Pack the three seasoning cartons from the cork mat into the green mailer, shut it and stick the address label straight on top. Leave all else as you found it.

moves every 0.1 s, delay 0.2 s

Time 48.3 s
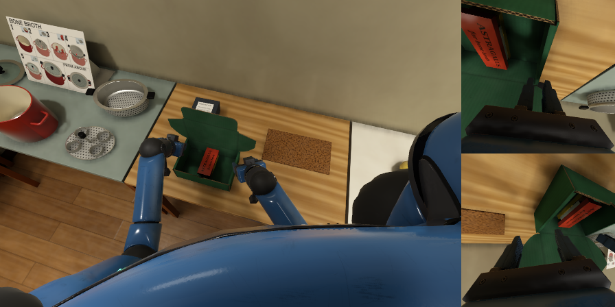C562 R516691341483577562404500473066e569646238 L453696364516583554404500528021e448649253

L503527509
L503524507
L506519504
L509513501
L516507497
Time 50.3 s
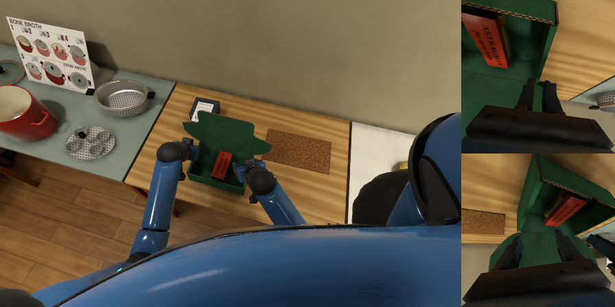C562 R516691341483577562404500473066e569646238 L468695360516583554404500528021e450650249

L475491500507509498500
L476491500506508498500
R499500500500500500497 L485494500504505498500
hold
R501500500500500500497
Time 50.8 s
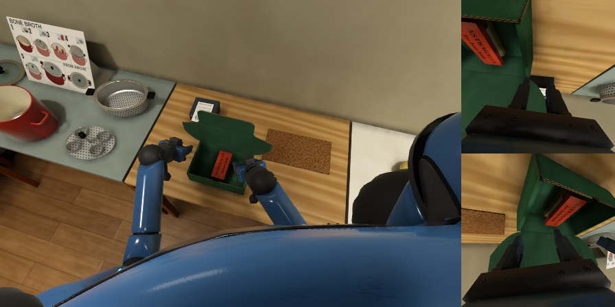C562 R516691342483577562404500473062e569646238 L458691360525577558408500540034e448650246

hold
R500500499500500500497
hold
R500500500500500500497
hold
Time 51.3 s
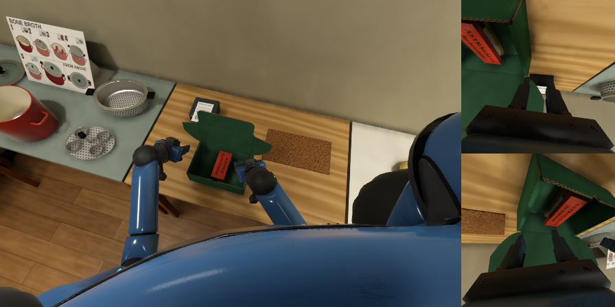C562 R516691341482577562404500473053e569645237 L456691360527576559409500541034e448650245

R500500500500500500497
hold
R500500500500500500497
R500499500
R500499499500500500497 L500499499
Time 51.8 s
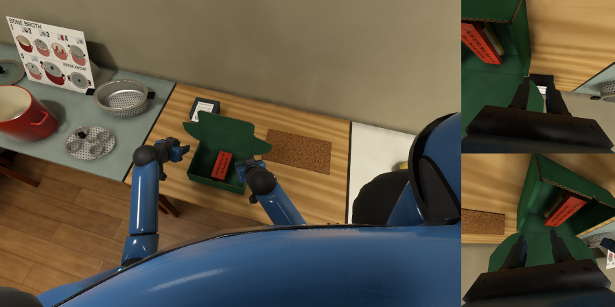C562 R516691341482577562404500473047e569645238 L457691360526576559409500541034e448650246

L500499499499500500500
R500500500500500500497
hold
R500500500500500500497
B500502497
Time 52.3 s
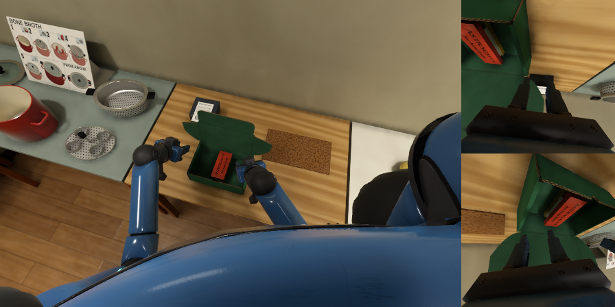C562 R516691341483577562404500473038e569645238 L457690360526577558409500541034e448650246

B498508489
L500500500 B495517478
B493526466
B492533456
B491539448
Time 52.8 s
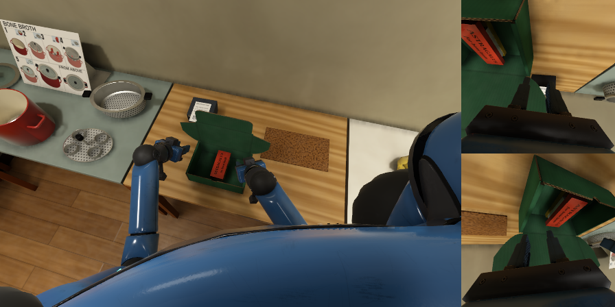C562 R515691341482577561404499473035e568645236 L456691359526577558409500541034e446650245

B490543441
B490546437
R500500501 B490548434
B489548434
B489546437
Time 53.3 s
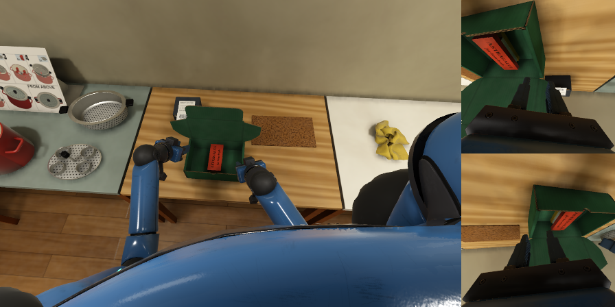C562 R516691341483577562404500473035e567646235 L457690360526577558409500541034e446650246

B490543442
B492538448
B493531456
B494524466
B496516477
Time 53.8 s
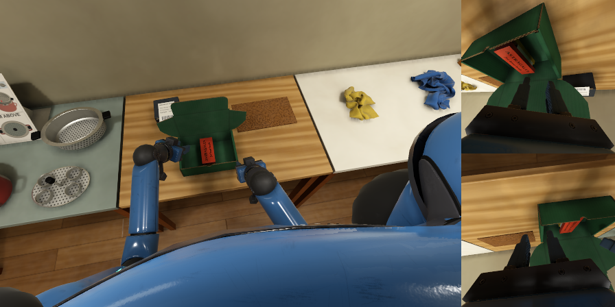C562 R516691342483577562404500473035e568646236 L457690360526577559409500541034e447650247

B498508489
hold
hold
hold
hold
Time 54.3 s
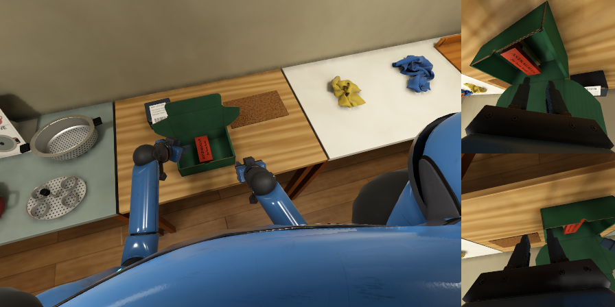C562 R516691341483577562404500473035e569645238 L457691360527577558409500541034e448650246

hold
R499497512497492500500 L482495497499511497500
R500494525495483500500 L465489494498521495500
R501492536495476500500 L456486496499524495500
R501491541496473500500 L456488499500523496500
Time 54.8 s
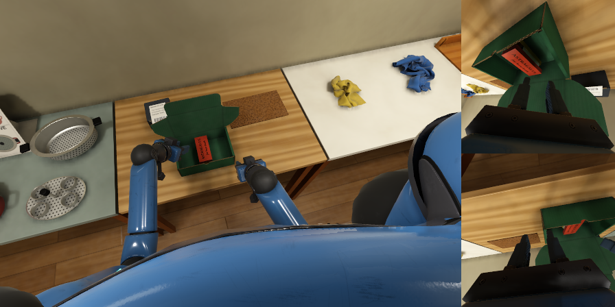C562 R516690344480578559405499468035e566646239 L454690360531577556412502547034e447650248

R503489546497470500500 L456488502500522498500
R506489547498469501500 L457487505500522500500
R507488547500468502500 L459486512501522501500
R507487545501469502500 L464487519502522501500
R506488541502471502500 L481487525504521500500
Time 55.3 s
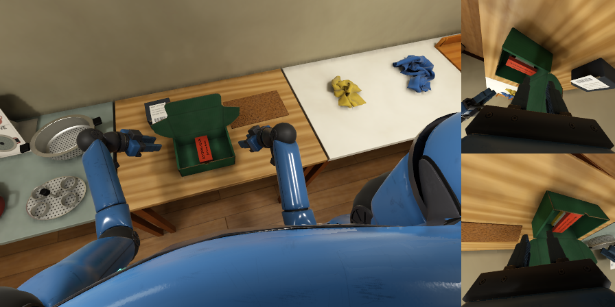C562 R517686363457581539429495430035e553651266 L433684358554574539436507577034e433644266

R505490536503474503500 L498487529506520497500
R503490532504474504500 L505490524505516497500
R500490530504472505500 L503494511
R495491525503471505500 L501499501
R489492518502472505500
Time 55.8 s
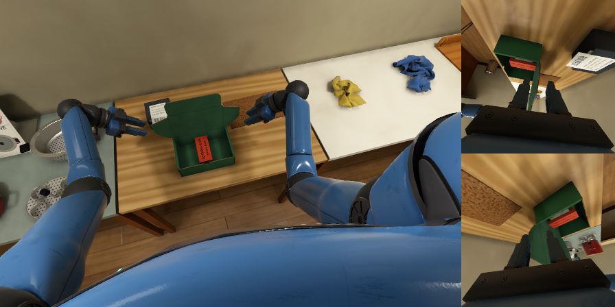C562 R520679387437577509481496402035e554642302 L422676371568570519473500596034e419625290

R486494512502476505500
R491496505501487503500
R498499501
hold
hold
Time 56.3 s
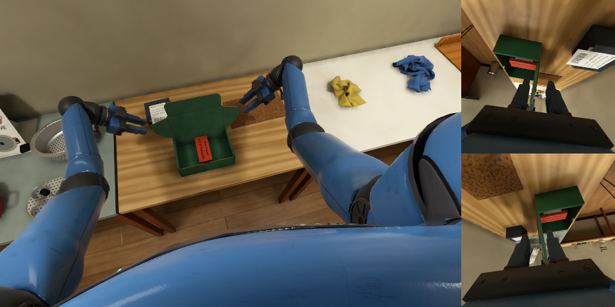C562 R515675397431570482526500403035e554624328 L422676372568571518474500597034e419624291

hold
hold
hold
hold
hold
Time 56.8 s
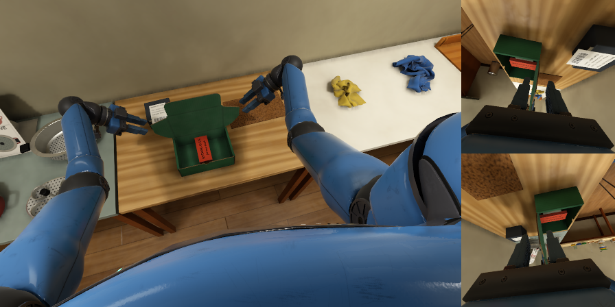C562 R515676397432571482525500403035e554624328 L422676372568571518474500597034e418624291

R501500499
hold
hold
R496504499 L505503500
R490511498500499500500 L512510502
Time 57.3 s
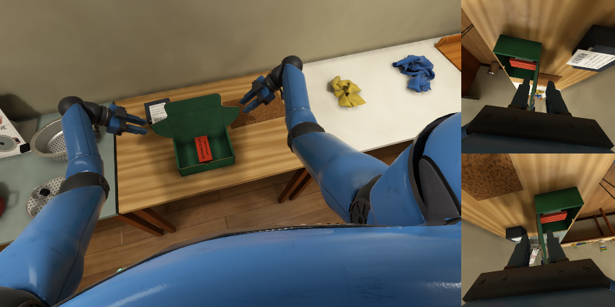C562 R516676397432571482525500403035e554624328 L422676372568571518474500597034e419624291

R487515496 L516514503
R487514496 L516514503
R487514496 L515514503
R487513496 L515514503
R491509497 L510509502
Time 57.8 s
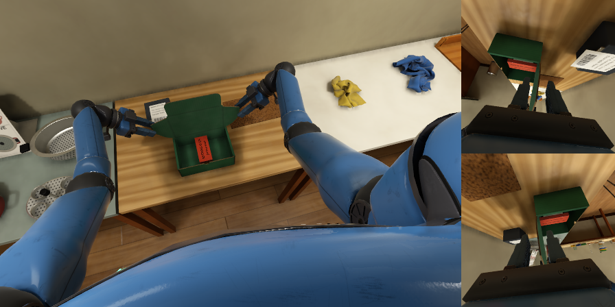C562 R510682395432571482526500403035e552624328 L429682373568571518474500597034e421625291

L504503501
R499500500
hold
hold
hold
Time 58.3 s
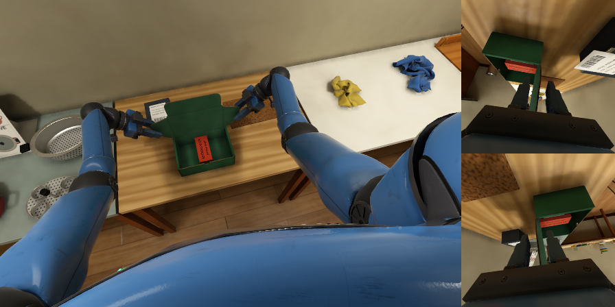C562 R507686394432571482526500403035e550624328 L432685374568571518474500597034e423625292

R501500500500500500471 L500500499500500500473
hold
L500500500
R500499500
hold
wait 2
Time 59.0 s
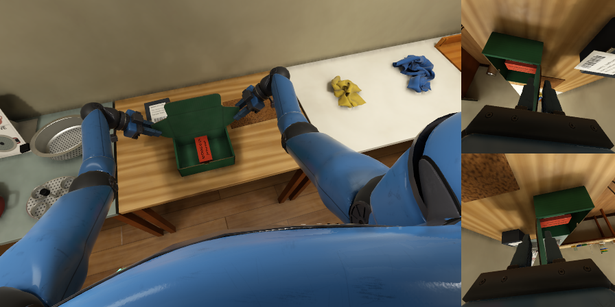C562 R507686394432571482526500403021e550624328 L432685374568571518474500597013e423625292

hold
R500500499500502500500 L500500499500498500497
R500500496500511500500 L502500496500489500500
R501500491500519500500 L503500492500481500500
R501500487500523500500 L505500489500477500500
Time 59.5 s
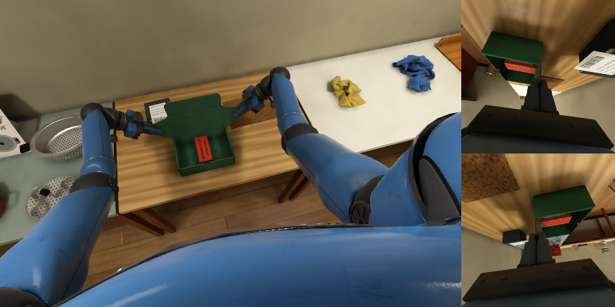C562 R507686394432571482525500403007e550625327 L432685374568571519473500596007e423626292

R499500488500524500500 L506500490500475500500
R498499489500524500500 L507500491500475500500
R497500490500524500500 L508501492500476500500
R495501490501524500500 L509501494501476500500
R494501490501524501500 L510501494501476500500
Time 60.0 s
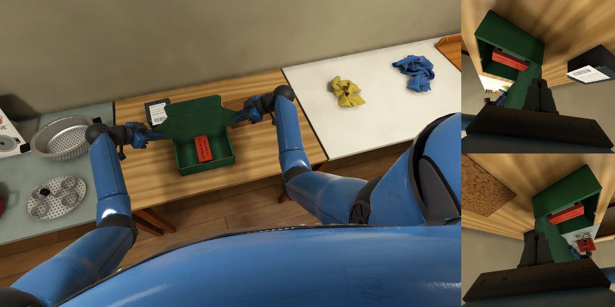C562 R508685390430571511484500401007e551642303 L434685370555571545436500577006e433642270

R494500489502524501500 L511500493502476500500
R494500489502523501500 L511501493502476500500
R493501490502523501500 L511501494503476500500
R493502491503524502500 L511502495503476500500
R492502491504524503500 L511503496505476499500
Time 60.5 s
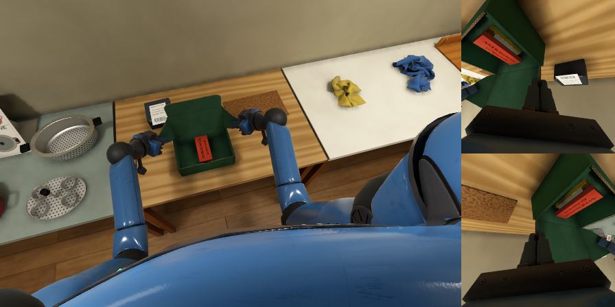C562 R505686384444570545439502421007e550649280 L439686366525569568407498536006e444649251

R492503491505523503500 L511504496506477499500
R493503491506522504500 L511504496507478500500
R493504491507521505500 L510505496508479500500
R493504492508519505500 L510505496509481499500
R494504493508517505500 L509506496510483499500
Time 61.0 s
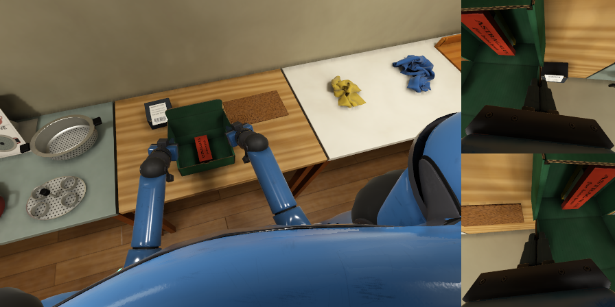C562 R502687379466562571411503455007e552651264 L445687363493561579400497493006e449651238

R495505494508515506500 L508507496511486500500
R497506494510512506500 L506508495513489500500
R499507494513507505500 L504510494515494502500
R501508494514503505500 L502511493516498503500
R502508494513501504500 L502512493515501504500
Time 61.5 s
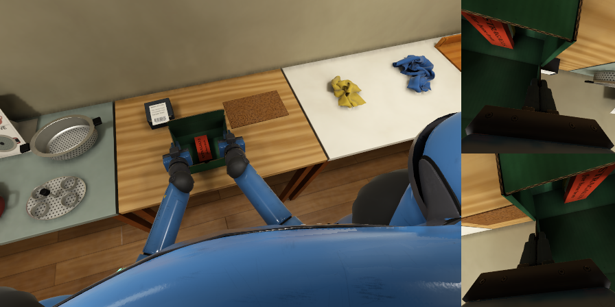C562 R499690375482545588402498481007e555651260 L449690361471542586406503466006e449651234

R502507495512500503500 L501512494513503505500
R501506497512498502500 L499511495511505506500
R502506498511497501500 L497510496509507508500
R503505499510495499500 L498507497505506506500
R504504499509493497500 L498504498501503502500
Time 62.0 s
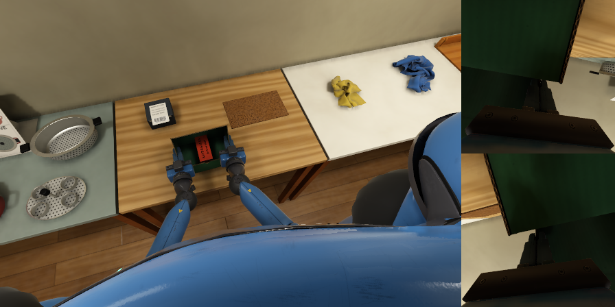C562 R500695372479521595402497479007e557651258 L449695358473515595404502472006e448651233

R503503499505495498500 L499503499
hold
R500500500501500500500
hold
hold
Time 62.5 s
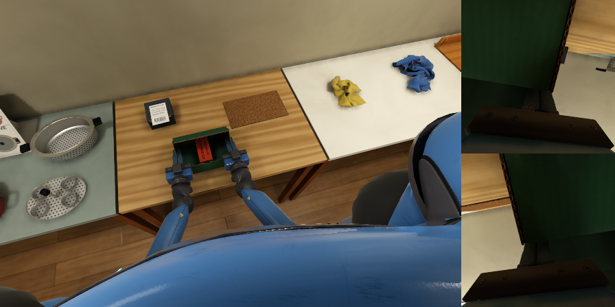C562 R501697372472512595404501472007e556651258 L449696358476511597403499476006e448651233

R500500500500500500540
R499500500500500500540
R499500500500500500540
R500500500500500500540
R500500500500500500540
R500499500500500500527
hold
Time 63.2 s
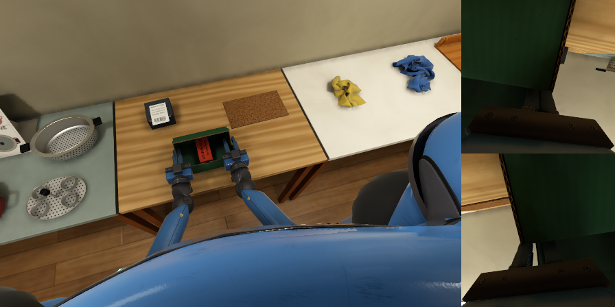C562 R501697372472512595404502472032e556651258 L449696358476511597403499476006e448651233

hold
hold
R503499489
R507497475
R509494465501501499500
R508489463502503497500
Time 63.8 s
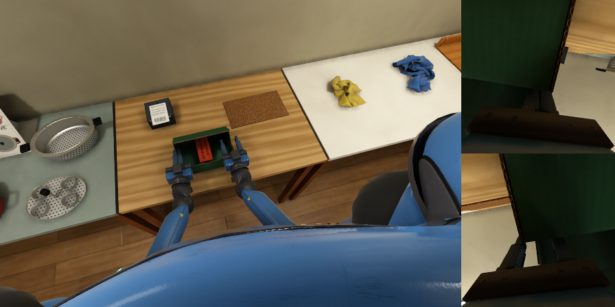C562 R501696370472512595404502472052e557650256 L449696358476511597403499476006e448651232

R503481468502504493500
R496473475501503488500
R490468480500500484500
R487466484499498482500
R486466487497496481500
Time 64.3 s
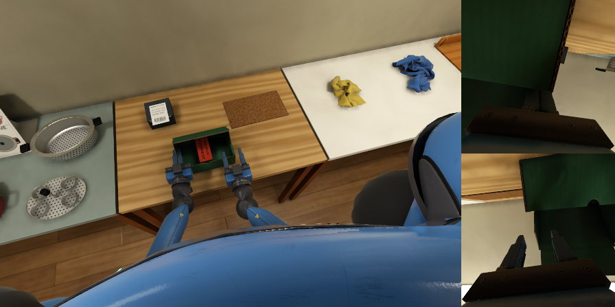C562 R504688353478513597404512477052e571647247 L449696358476511597403499476006e448651233

R487468488496495480500 L499501500
R487469490496494478500
R487469491496493477500
R486470493495492477500
R486472495494491476500
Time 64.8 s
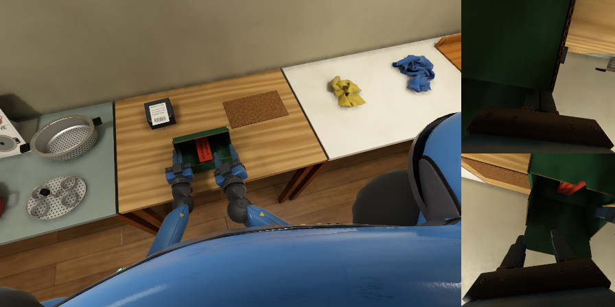C562 R498672345478524594414541470052e578646248 L449696358476511596403499476006e448651233

R486474498493489475500
R486476501492488474500
R486479505491486473500
R485482510490485473500
R484486516490484474500
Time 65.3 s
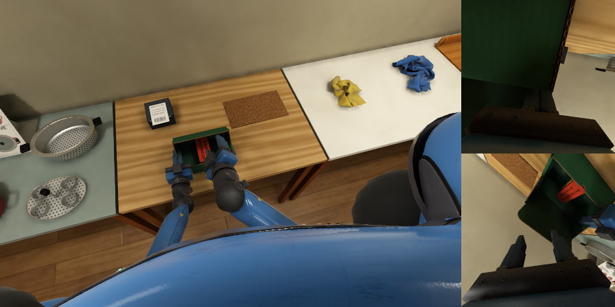C562 R490655342478547585451570448052e569649254 L449696358476511596403499476006e448651233

R483490522489483475500
R481494528488482477500
R480495533487481480500
R486497524491486487500
hold
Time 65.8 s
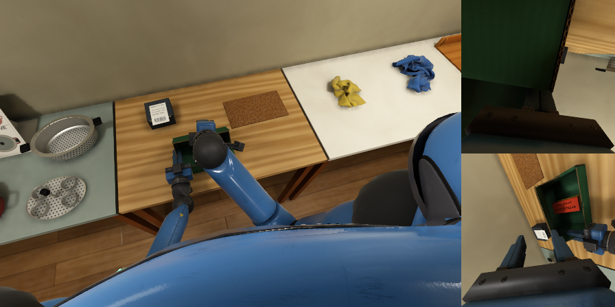C562 R481648352483573567505568427052e543650272 L449696358476512596403499476006e448651233

R500500500
hold
R501499500500500500500
hold
R499505503
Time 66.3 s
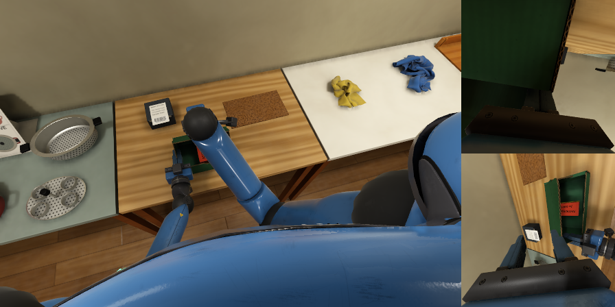C562 R477647358484580558522561424052e534648280 L449696358476512596403499476006e448651233

R498516507
R498525510500501500500
R498527509
R498525506
R499523502499500500500
